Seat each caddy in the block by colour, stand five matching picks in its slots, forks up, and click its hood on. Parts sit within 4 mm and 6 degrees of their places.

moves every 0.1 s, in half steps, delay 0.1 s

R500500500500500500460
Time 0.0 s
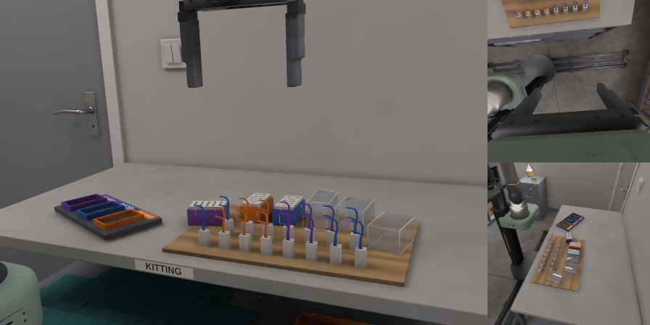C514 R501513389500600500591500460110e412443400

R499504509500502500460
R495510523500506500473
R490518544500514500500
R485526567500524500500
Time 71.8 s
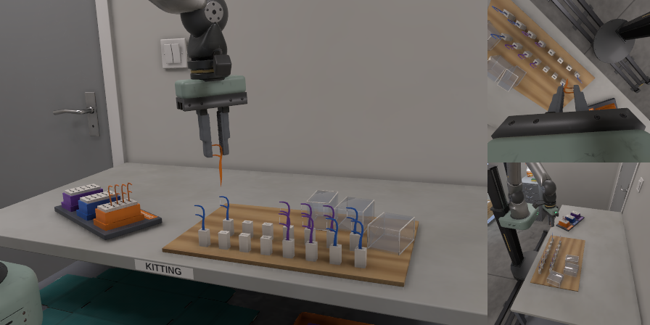C514 R484548460502600501412502452018e416445418

R398502548499398503500
R396500547499398503500
R398500546497400503500
R398500546496400501500
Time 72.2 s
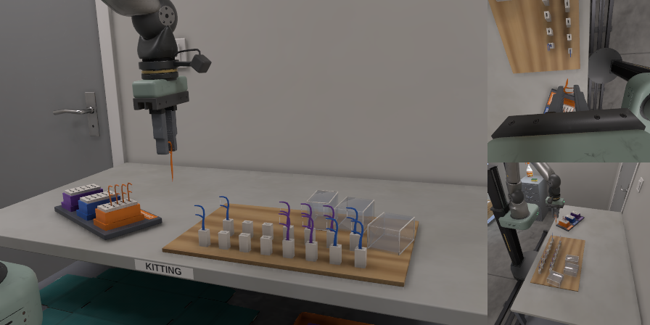C514 R462548470501600500472501404018e407442414

R400502548498400501500
R401506545498404501500
R411514542498416501500
R431528533498446501500
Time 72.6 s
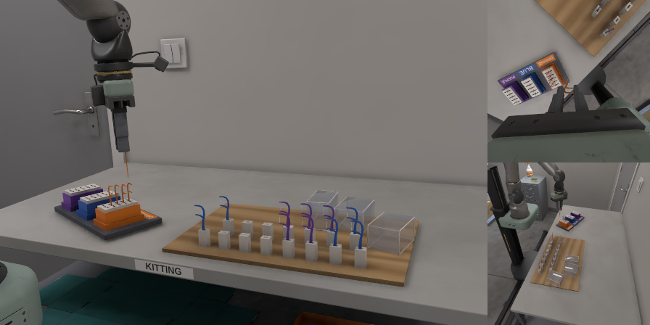C514 R439548480501600498546498411018e402442414

R450542522501476502500
R476548510
R492546503
R501536502500500500500
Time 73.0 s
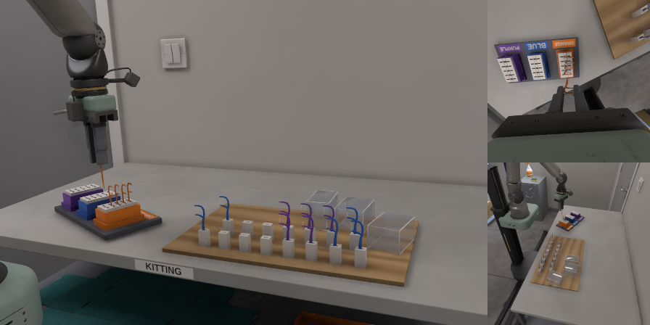C514 R428556485501600498567498426018e403443418

R500524500
R499514498
hold
R501502502
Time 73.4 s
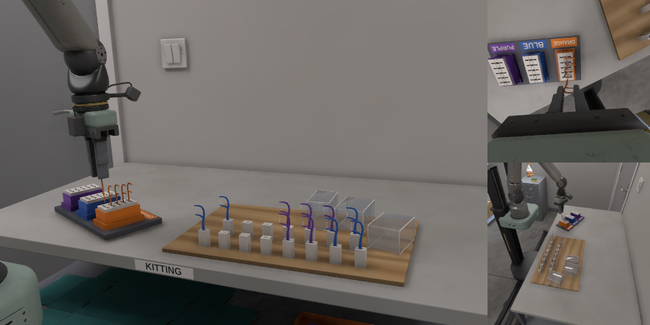C514 R428562485501600498567498426018e405444422

hold
R500500500
hold
hold
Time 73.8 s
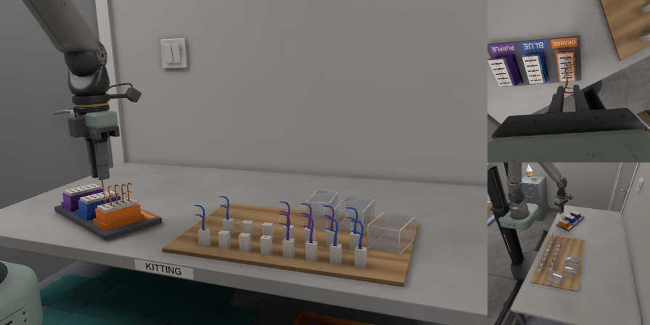C514 R428563485501600498567498426018e405444422

R500502500
R501506502
R501510502
R500510500
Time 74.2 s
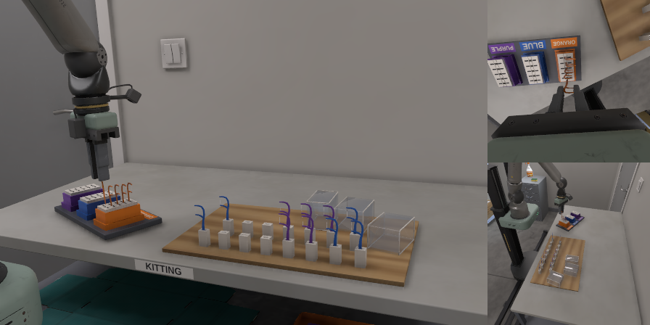C514 R428563485501600498567498426018e406444423

R499510498
R500512500
R500512500
R502512499
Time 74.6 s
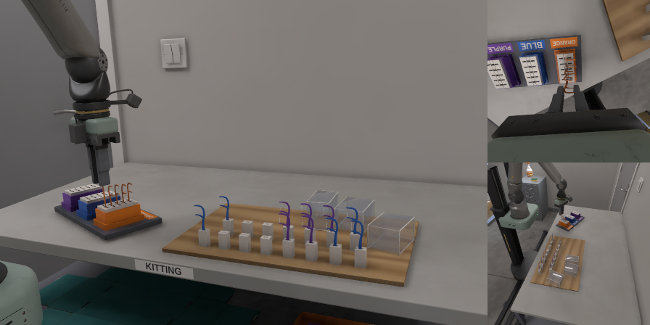C514 R428566485501600498567498426018e407444424

R502510499
R500512500e512504504
R499512498
R501510497
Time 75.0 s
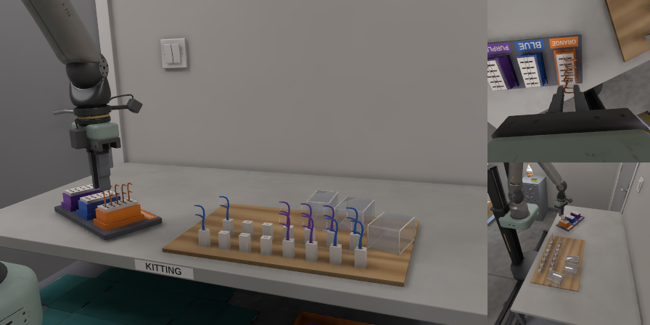C514 R428569485501600498567498426018e408445426

R500510500
R500512500
R500512500
R500512500
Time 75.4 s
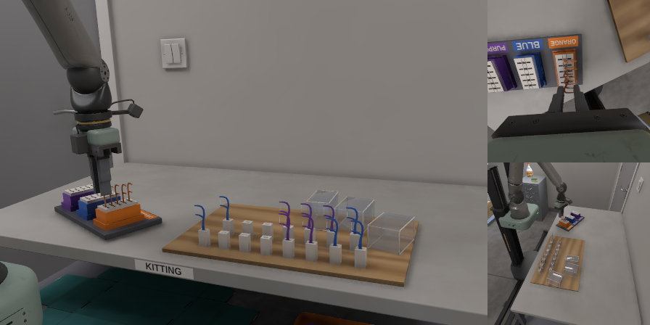C514 R428571485501600498567498426018e410445427

R500508500
hold
R500500500
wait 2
R500500500500502500510
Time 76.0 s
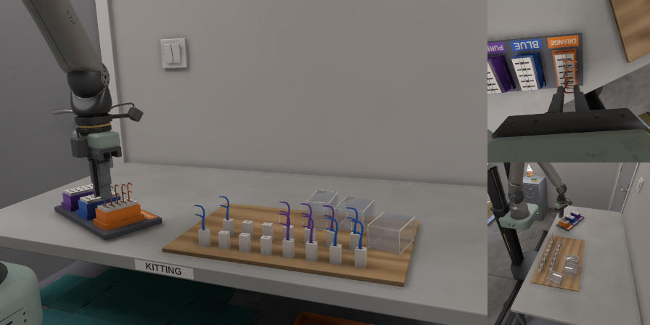C514 R428572485501600498567498426018e411446428

hold
hold
hold
R500492500
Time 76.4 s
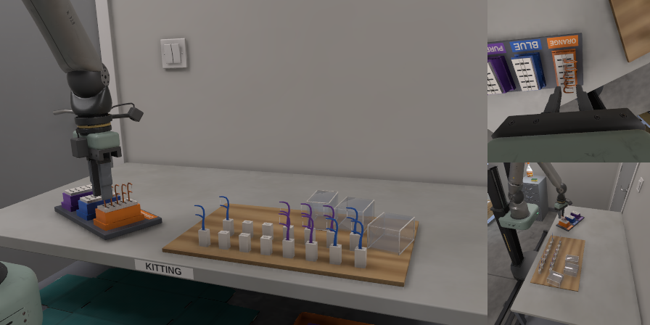C514 R428572485501600498566498425028e411446429

R500478500
R502460499500510500500
R507446495500532500500
R522444490500558500500
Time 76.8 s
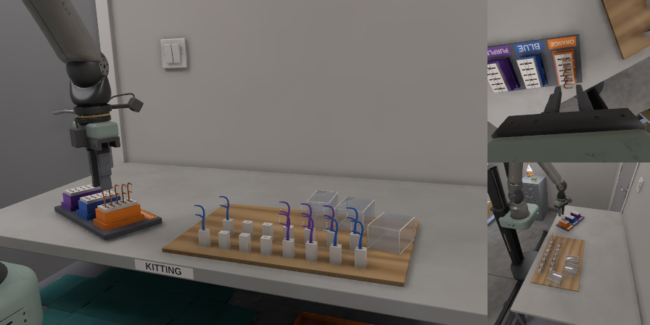C514 R428566485501600498561498421028e408445425

R540456482501580502500
R553472475503590501500
R560484471502594499500
R563492469502596499500
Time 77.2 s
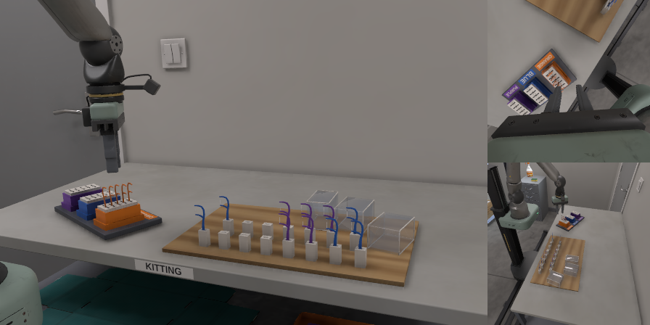C514 R437557481500600500505500400028e405443418

R563498469502596499500
R563500469502596499500
R564500471501594497500
R564500471499594498500
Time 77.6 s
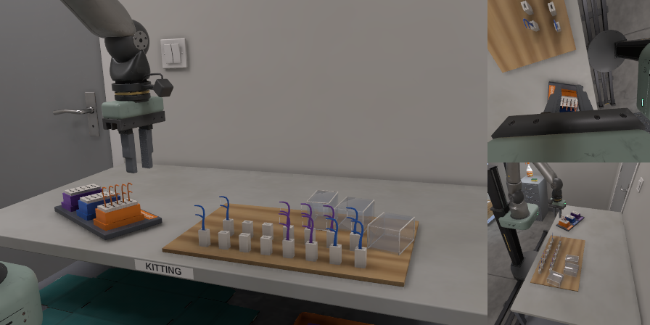C514 R452557474500600501436501423028e407443417

R563500469499596498500
R563502469501596497500
R563504469501596497500
R562508470499592498500
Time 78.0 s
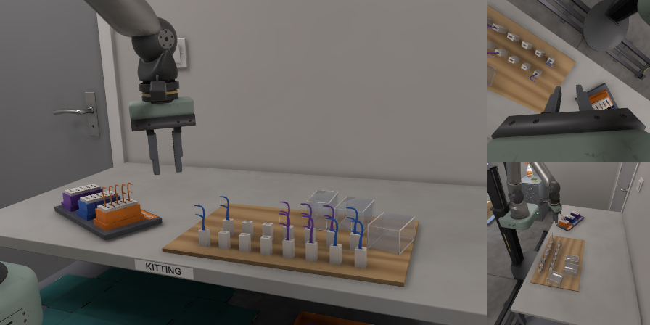C514 R466557467502600501401502485028e410444419

R560516471499584498500
R548526475499560496500
R530534483499528498500
R514534493500508500500
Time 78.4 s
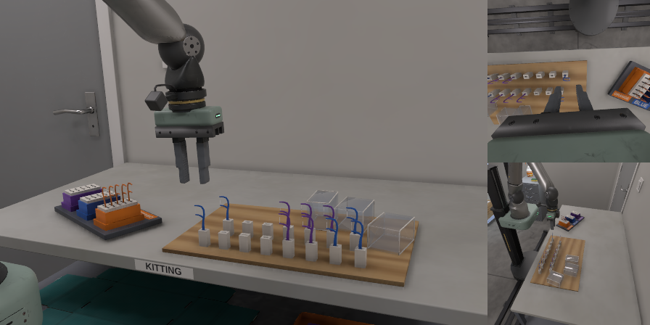C514 R477561462503600499407503538028e416446423

R506526498
R500518500
R498510501
hold
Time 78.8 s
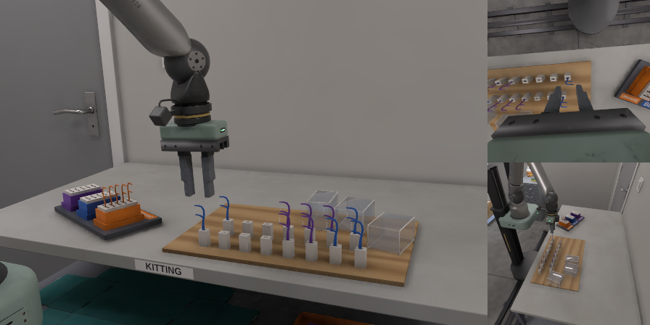C514 R479567461503600499408503539028e420447426

hold
R500500500
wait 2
R501508502
R503520503
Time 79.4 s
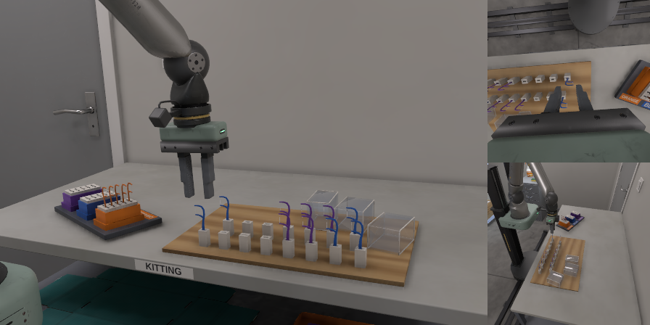C514 R479567461503600499408503539028e420447426

R503530501499498498500e520508510
R500536500
R500532500500500500500
R500522500
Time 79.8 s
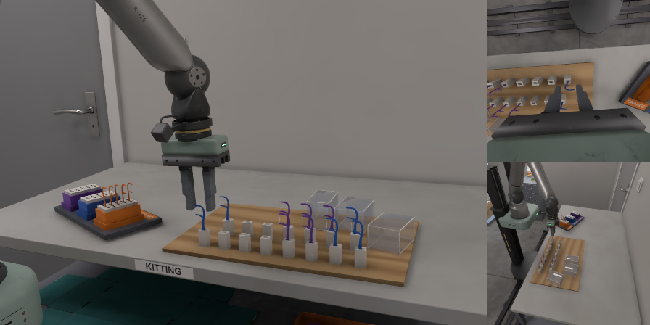C514 R479574461503600499408504538028e424449429

R499510498
hold
hold
R501500502500500500488
hold
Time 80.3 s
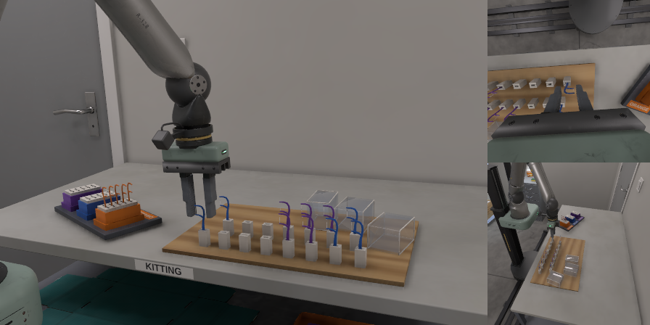C514 R479576461503600498408503538028e426450430

hold
hold
R500498500
R500484500
R500466500
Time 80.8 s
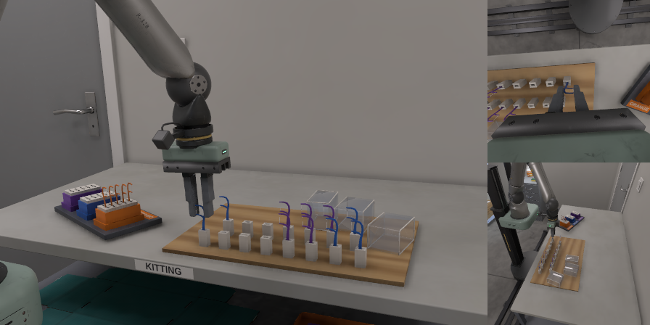C514 R479576462503600498408503538018e426450430

R498440501500496500500
R495420504500486500500
R482412515500454500500
R468418530499422503500
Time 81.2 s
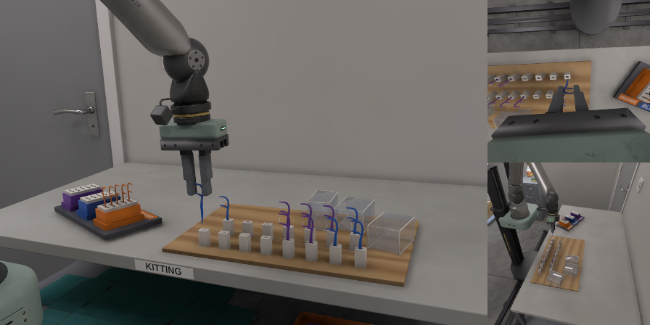C514 R478564462503600499406504534018e419446424

R452436544499408503500
R441456555499404503500
R432476560499402503500
R429490565499402503500
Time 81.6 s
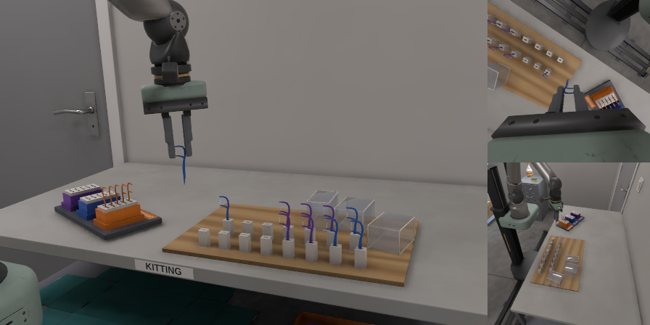C514 R468549471503600500405502470018e410443418

R428498566499402503500
R428502566499402503500
R428502566499404503500
R427500564499404503500
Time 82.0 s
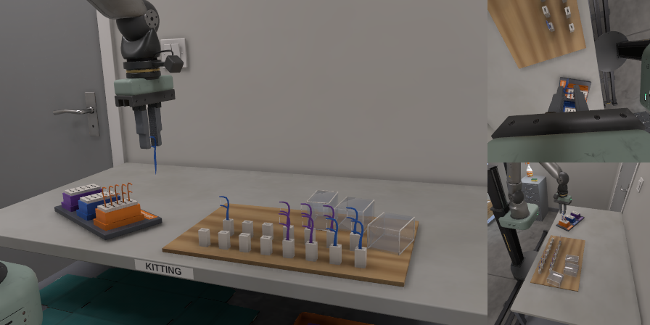C514 R452548485501600500451501413018e408443420

R427500564498402501500
R428502566498402501500
R431508562498406501500
R436516558498414501500
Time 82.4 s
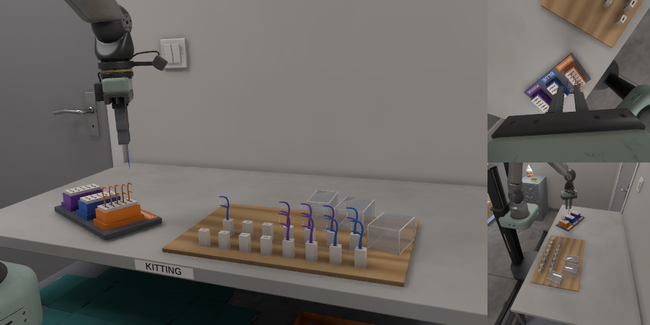C514 R436548499501600499524499403018e408445426

R447528548500440500500e518514538
R463540534500468500500
R483546517500486500500
R493546505
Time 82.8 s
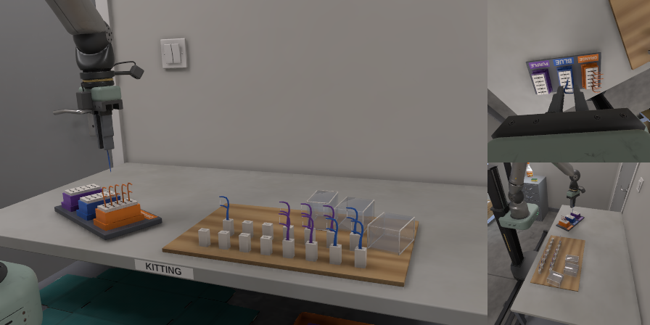C514 R424554509501600498565498424018e411448434

R499536498
R502524499
R500514500
R500506500
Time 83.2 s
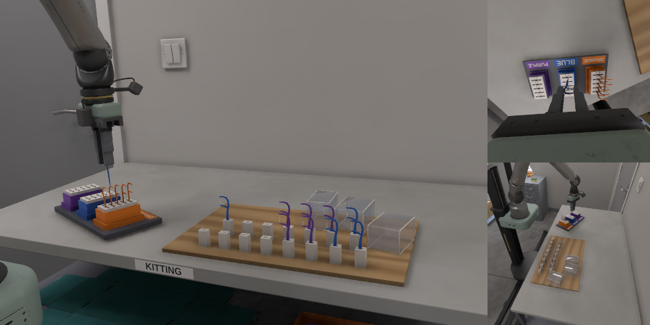C514 R424562510501600498567498426018e413450439

R500502500
hold
hold
hold
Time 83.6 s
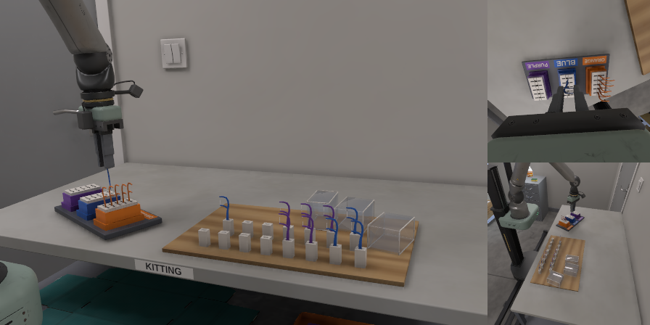C514 R424563510501600498567498426018e414450439

R500502500
R498504501499502503500
R497506499
R500510500
R500512500
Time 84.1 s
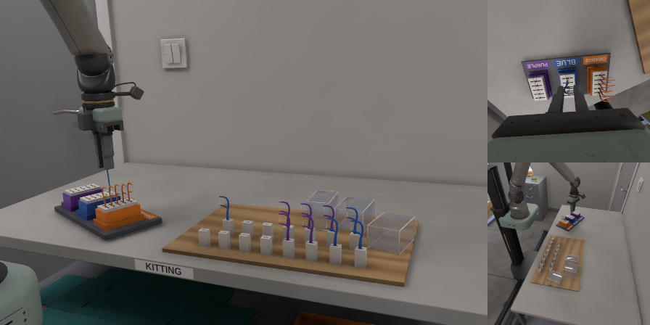C514 R423564510500600498566498425018e414450440

R500512500
R500510500501500502500
R500510500
R501512497
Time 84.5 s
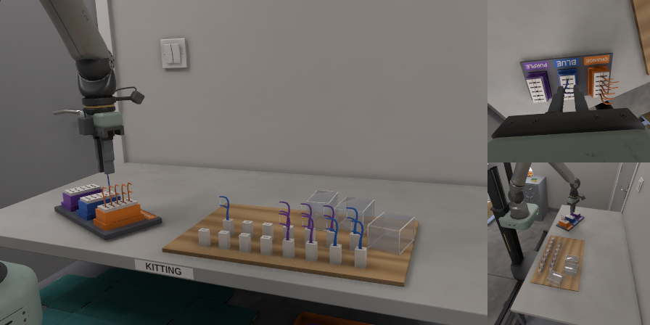C514 R423566510499600498566499425018e415451441

R499512498
R500512500
R500512500
R500510500
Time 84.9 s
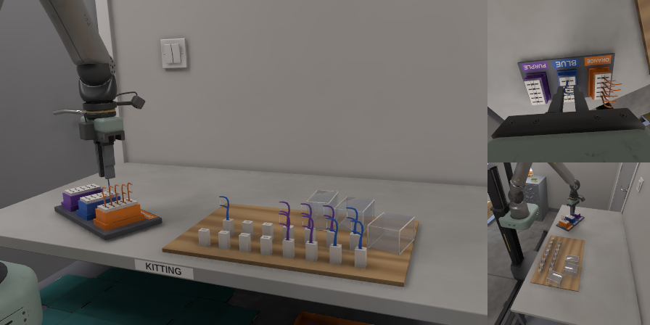C514 R423569510499600498566499425018e415452442

R500510500
R500512500
R500512500
R500510500
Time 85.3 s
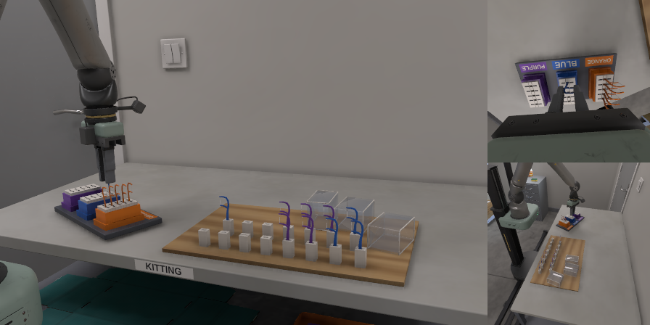C514 R423572510499600498566499425018e416453444

R500506500
hold
hold
R500500500500500500510
hold
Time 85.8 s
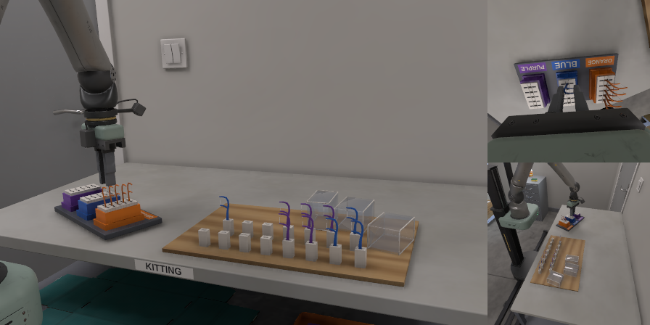C514 R423573510499600498566499425018e416453445

hold
hold
R500496500
R500482500
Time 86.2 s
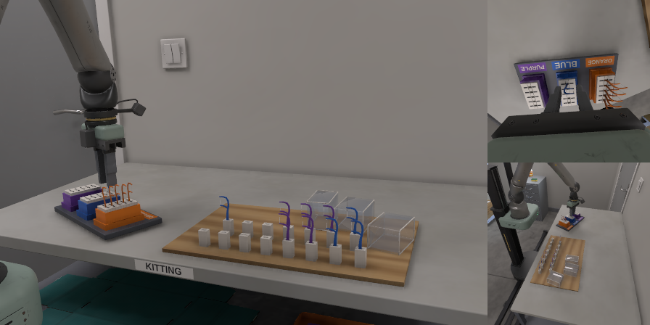C514 R423573510499600498566499425028e416453445

R502466499500502500500
R509450495500514500500
R519440489500532500500
R543448477500562500500
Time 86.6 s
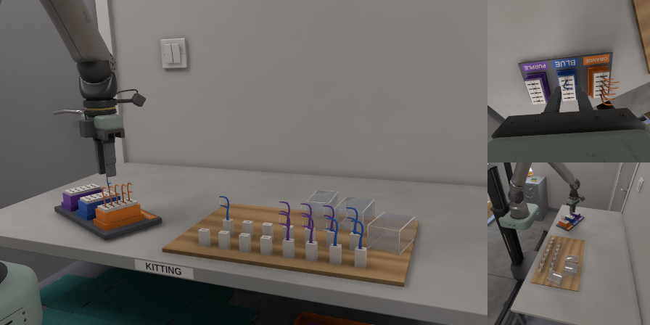C514 R424566510499600498563499422028e414451440

R563464463502588499500
R578482456502598499500
R581492453502602499500
R583498454502602499500
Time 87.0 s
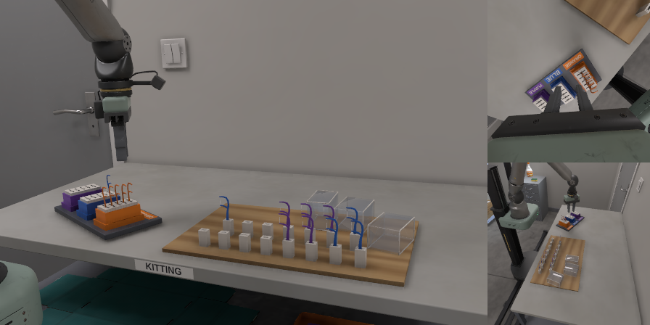C514 R437557502499600500508500400028e412447432

R583500454502602499500
R583500454501602497500
R583500454499602498500
R583500452499602498500
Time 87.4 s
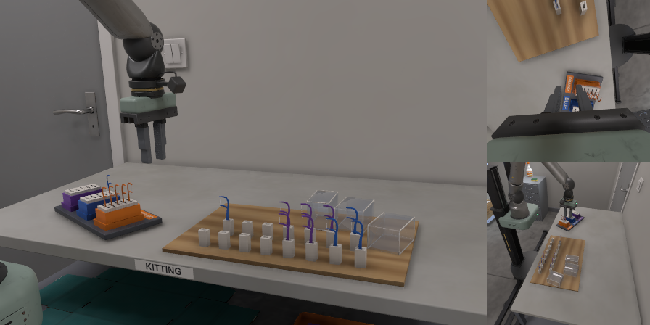C514 R455557492500600502435501424028e414447430

R583500452499602498500e521506499
R581502453499602496500
R583504452499600496500
R576512457499582498500
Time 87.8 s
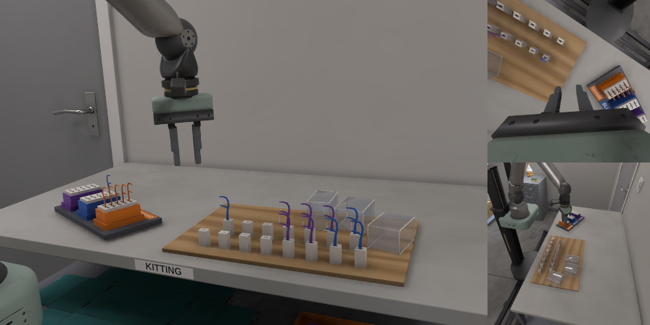C514 R474557482502600500400502492028e418448430

R567522462499560498500
R546532473499534498500
R523536488
R509530495
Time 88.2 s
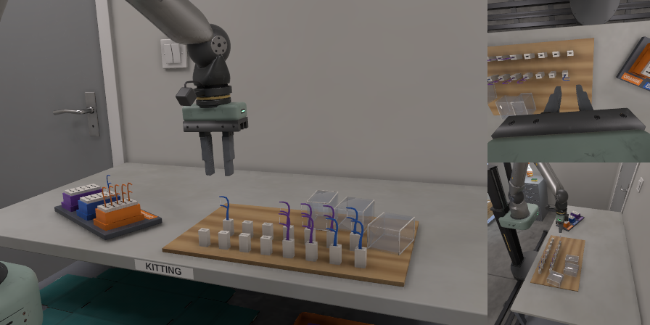C514 R488562474503600499408503539028e424451434

R502522499
R498512501
R500506500
hold
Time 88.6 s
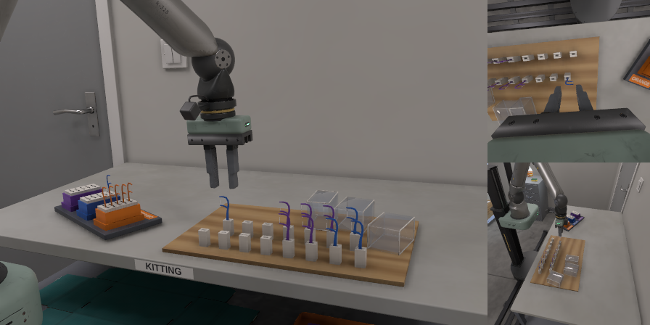C514 R489567473503600499408503539028e426453436

hold
hold
R500512500
R500524500
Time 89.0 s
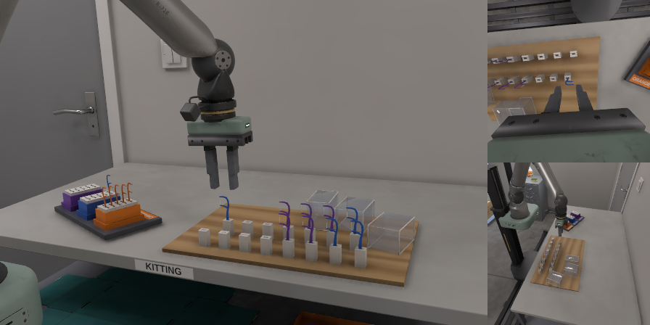C514 R489567473503600499408503539028e426453436

R501534502
R501536502
R500528500
R500518500502500499500
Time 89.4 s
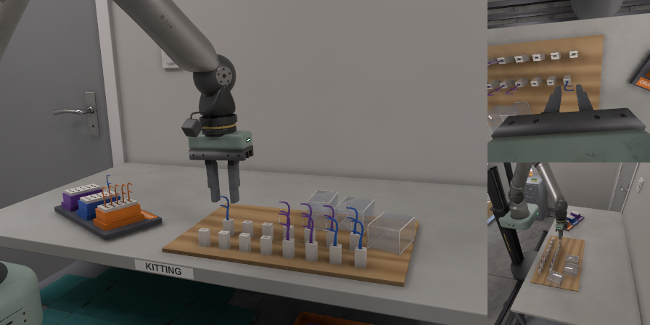C514 R489574473503600498408503539028e429455439

hold
R500502500
hold
hold
R500500500500500500488
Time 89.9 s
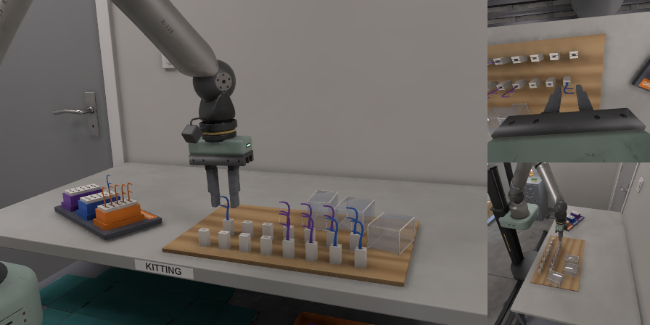C514 R489576473503600499408503539028e430456440

hold
R500498500
R500484500
R500466500
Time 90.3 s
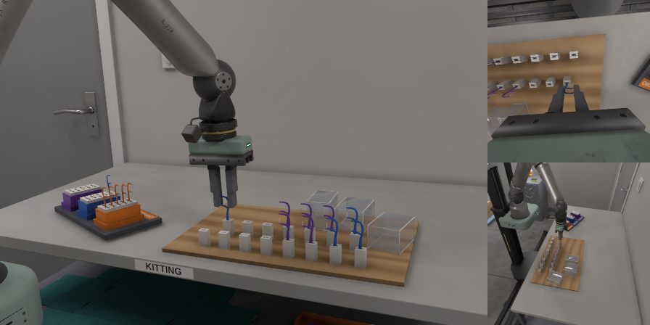C514 R489575473503600499408503539018e430456440

R498440501500496500500
R495418504500486500500
R479410512501454502500
R459416523499422503500
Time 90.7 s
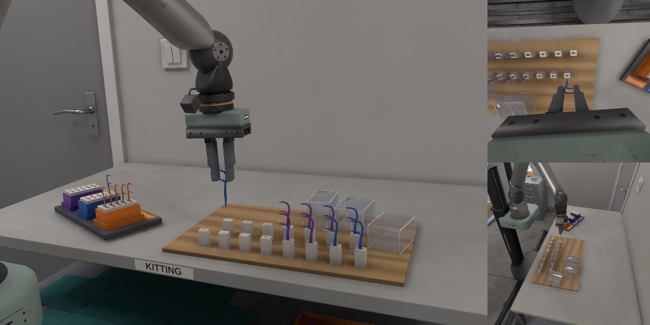C514 R488561474503600500405503530018e425452435

R439436532499408503500
R423458540499402503500
R416478544499402503500
R410492546499402503500
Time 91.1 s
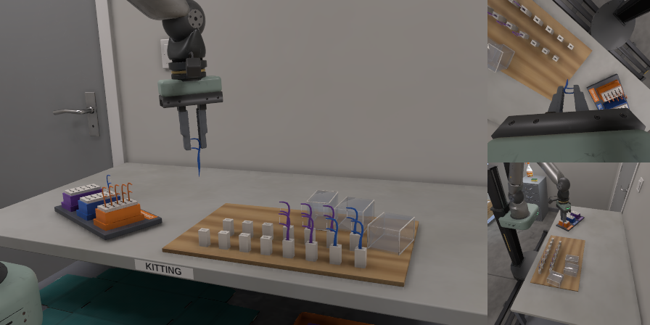C514 R474548481502600501408502460018e416446427

R410498546499402503500
R410500546499402503500
R410502546499402503500
R410500546498402501500
